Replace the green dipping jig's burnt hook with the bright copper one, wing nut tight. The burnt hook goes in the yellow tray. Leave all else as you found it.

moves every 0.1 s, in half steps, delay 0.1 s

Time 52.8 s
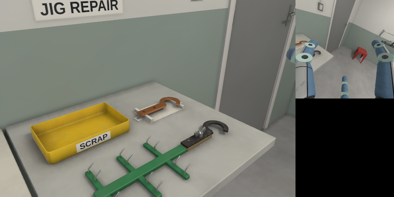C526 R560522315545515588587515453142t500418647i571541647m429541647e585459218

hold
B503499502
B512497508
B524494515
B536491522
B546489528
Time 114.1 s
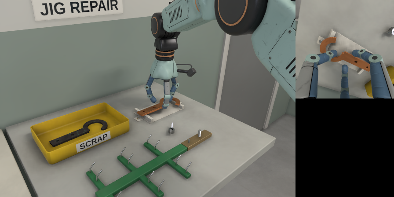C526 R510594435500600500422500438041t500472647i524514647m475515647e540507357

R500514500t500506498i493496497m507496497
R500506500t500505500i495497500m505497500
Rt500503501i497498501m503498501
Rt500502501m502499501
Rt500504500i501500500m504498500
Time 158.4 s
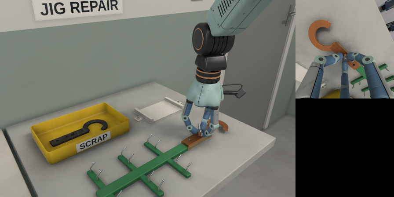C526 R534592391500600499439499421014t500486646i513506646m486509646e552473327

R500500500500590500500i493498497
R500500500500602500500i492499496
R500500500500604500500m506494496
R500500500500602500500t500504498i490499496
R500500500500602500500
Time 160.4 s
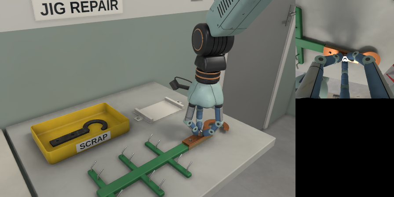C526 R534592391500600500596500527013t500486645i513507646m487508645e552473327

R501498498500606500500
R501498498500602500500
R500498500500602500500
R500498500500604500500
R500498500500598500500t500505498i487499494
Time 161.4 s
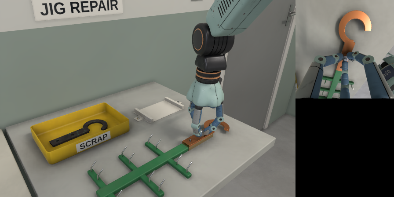C526 R534591391500600500543500410015t500486645i515507646m486508646e552473327

R501486498t500495500i503503499m495503500
R501480498t500490501i506505500m494504501
R500476500500498500500i507506500m494503501
R500476500500484500500i506506500
R500478500500464500500i502502500
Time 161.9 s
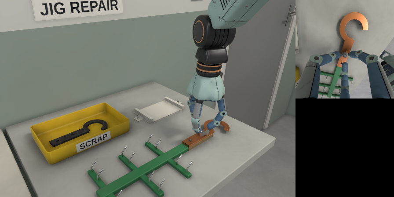C526 R534586391500600500548500412032t500476646i522513646m480512646e553471324

R500486500500436500500m499501500
R500494500500412500500
R500500500500402500500
R500500500500398500500
R500500500500398500500
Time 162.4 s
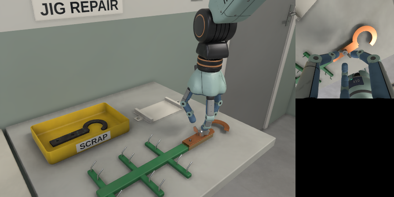C526 R534584391500600500598500481034t500476646i522513646m479513646e553470323

R500500500500396500500
R500500500500396500500t500499500
R500500500500398500500
R500500500500396500500
R500500500500398500500
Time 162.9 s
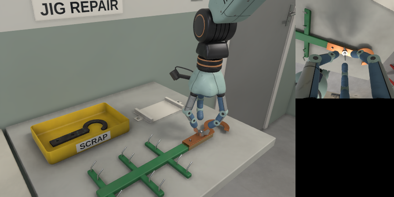C526 R534584391500600500577500564034t500475646i522513646m479513646e553470323

R500500500500398500500
R500500500500398500500
R500500500502398501500
R500500500502396501500
R502500501501396498500
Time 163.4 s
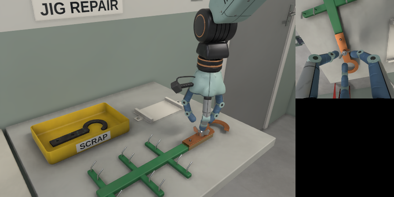C526 R534584391499600500492500600034t500475646i522513646m479513646e554470323

R501500503501398498500
R499500502500396500500
R500500500500398500500
R500500500500396500500
R500500500500396500500
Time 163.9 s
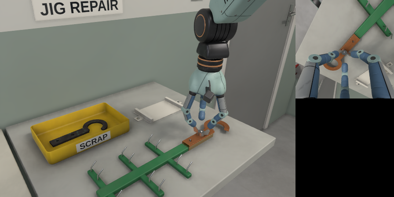C526 R534584391499600500409499542034t500475646i522513646m479513646e554470323

R500500500501398498500
R500500500501396498500
R500500500500396500500
R500500500500398500500
R500500500500398500500
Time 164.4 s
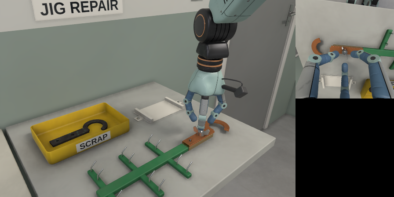C526 R534584391500600500410500457034t500475646i522513646m479513646e553471323

R498500499500402500500
R500500500500422500500
R501500498501450498500
R501500498501476498500
hold
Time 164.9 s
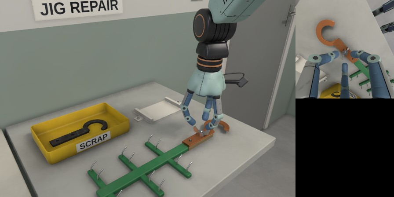C526 R534584391500600500450500413034t500475646i522513646m479513646e553471323

hold
R503504499500498500500
R505510499500496500500
R503518499
R501526498500498500500
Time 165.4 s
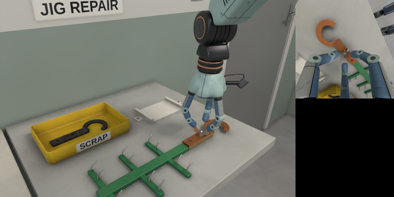C526 R535586391500600500452500412034t500475646i522513646m479513646e553471324

R501526498
R500522500t500505500i496497500m504498500
R500516500t500510500i491495500
R500510500t500507500m504498500
Rt500504500i496498500m504497500
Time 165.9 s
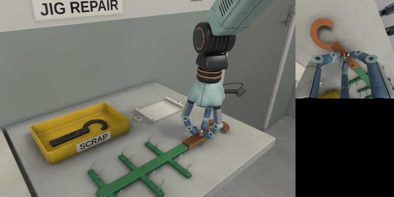C526 R535592390501600500452500412021t500483646i515509646m482511646e552473327

Rt500502500i497498500m504497500
Rm504497500
Rt500502499i497498498m502498498
R500500500500504500500t500505497i493496496m506496496
R502500501500516500500t500507496i490494494m509494494
R502500501500534500500i492494496
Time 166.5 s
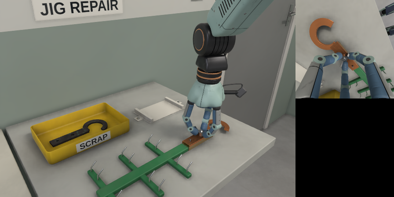C526 R535592390501600500450500413015t500485645i512508645m485509646e552473327

R500500500502568501500i494495497
R500500500502596501500m508492496
R501498503499606502500i494497497m507492496
R501498503499610502500m506491496
R502500501500612500500
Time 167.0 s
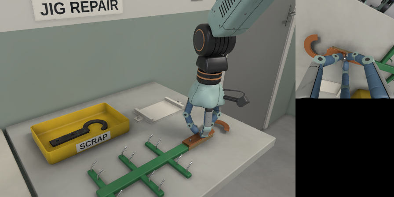C526 R535592390500600500402500480013t500486645i511506645m487510645e552473327

R502500501500612500500i493498497
R502500501500612500500m506491496
R502498501499612502500
R502498501499612502500
R503500499500612500500m506490495
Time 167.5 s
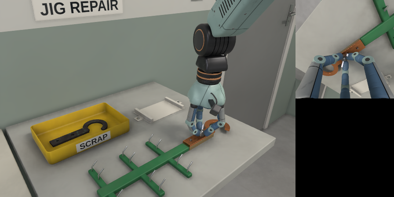C526 R534592390499600500433499574013t500486645i511507645m487509646e552473327

R503500499500612500500
R503498499500612500500
R500498500499610502500
R500500500499610502500t500505498i496499498m504492496
R500500500500612500500t500506498i495499498m506491496
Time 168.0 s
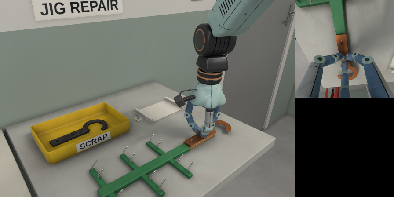C526 R535592391500600500529500596013t500485645i510507645m486509645e553473327

R499498497498610499500i495498498m506490495
R499498497500610500500
R500500500500610500500t500506497
R498500499500610500500t500507497m508490495
R498500499500606500500
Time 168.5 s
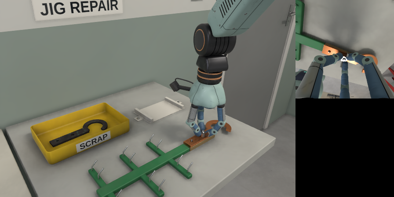C526 R535592391501600500597500524013t500486645i510507645m486509646e552473327

R498498499500580500500
R498498499500552500500
R498500499500540500500
R498500499500536500500
R500500500500534500500
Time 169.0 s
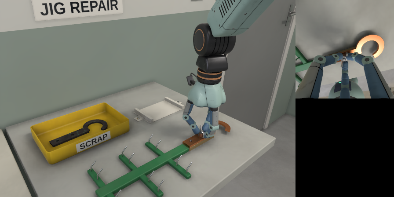C526 R535592390501600500596499470013t500485646i511506645m487509646e552473327

R499500502500534500500t500508497i494499498m506488495
R499500502500534500500
R500500500500532500500
R500500500500526500500
R500500500500518500500
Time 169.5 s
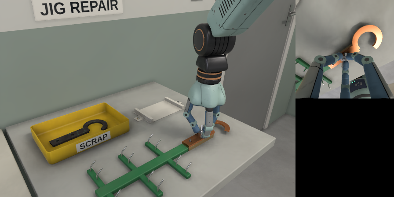C526 R535592390501600500583499445013t500485646i511506645m488510646e552473327

R499500502500512500500t500508496i495501498m504488495
R499500502500512500500t500507497i496501499m503488496
R500500500500512500500m502489496
R500500500500512500500i498499499
R500500500500512500500
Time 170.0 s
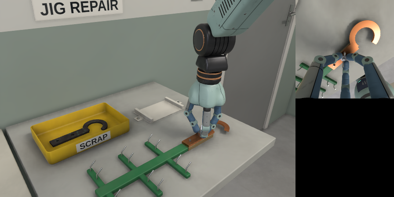C526 R535592390501600500577500436013t500484647i510508645m489510645e552473327

R500500500500512500500i499499499m501489497
R500500500500512500500
R500500500500512500500
R500500500500512500500t500509496i497498499m501488497
R500500500499514502500t500509495m502487496
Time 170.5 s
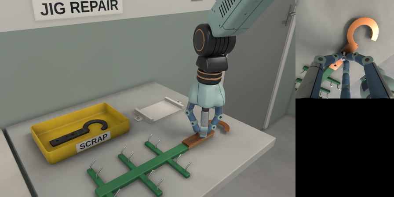C526 R535592390500600500571500429013t500484647i510507645m490511645e552473327

R500500500499514502500t500510495
R499500502500512500500m501487496
R499498502498512499500
R500500500498512499500
R500500500500512500500
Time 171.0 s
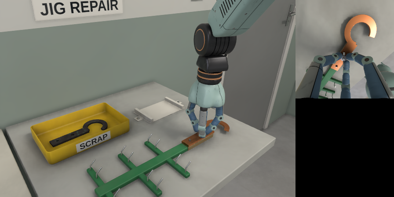C526 R535592390500600500562500422013t500484646i510507645m490511645e552473327

R500498500500514500500
R500500500500500500500
hold
hold
Ri496498498m500487497
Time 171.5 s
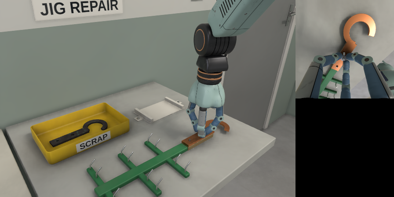C526 R535592390500600500561500421012t500484646i510507645m490511645e552473327

hold
Rm501490497
R500500500500494500500t500505498i498499499m501496499
R500500500500480500500t500499500i501500500m499500500
R500498500500472500500t500497500i502501500m498501500
R500494500500472500500t500495500i504502500m496502500
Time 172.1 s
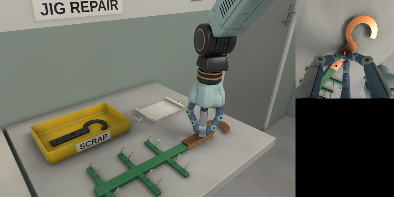C526 R535592390500600500570500429015t500482646i511508646m490511645e553472327

R500488500500480500500t500488500i513507501m488505501
R500484500t500489500i514507501m487504501
R500476500m489503501
R500468500m493501501
R501466498502500501500
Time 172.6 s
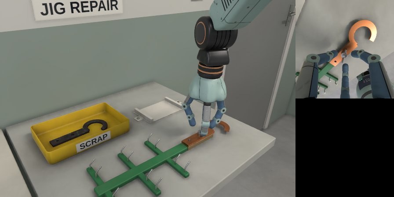C526 R535586390500600500576500435042t500470646i525515646m476515646e553471324

R501470498510498503500
R501464498518496506500
R501452498524494507500m499500500
R502444497528492507500
R502444497530492508500
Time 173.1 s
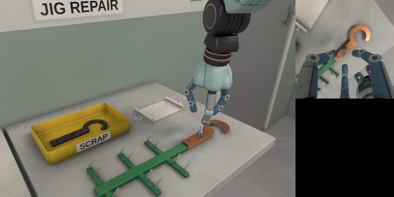C526 R535575390494598518579515440044t500470646i526515646m474515646e558464310

R500444496530492508500
R499444497530494508500
R501448498527494509500
R501452498524494507500
R501464498519496504500
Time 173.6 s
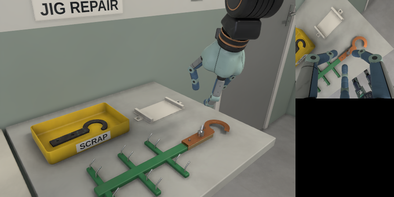C526 R535560390486590542580535452044t500470646i526515646m474515646e563460292

R500478500512496503500
R500490500506498501500
hold
hold
R499500502
hold
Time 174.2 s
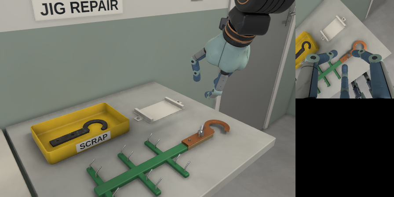C526 R535557390484587547581539455044t500470646i526515646m474515646e564459288

R500500500
hold
hold
hold
hold
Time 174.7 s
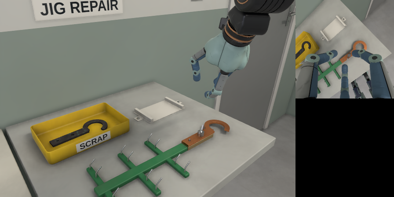C526 R535557390484587547581539455044t500470646i526515646m474515646e564459288

hold
hold
hold
hold
hold
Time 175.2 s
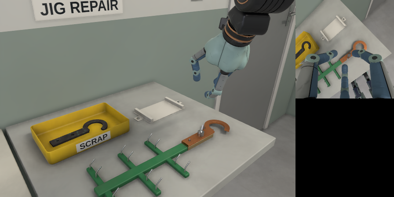C526 R535557390484587547581539455044t500470646i526515646m474515646e564459288

done
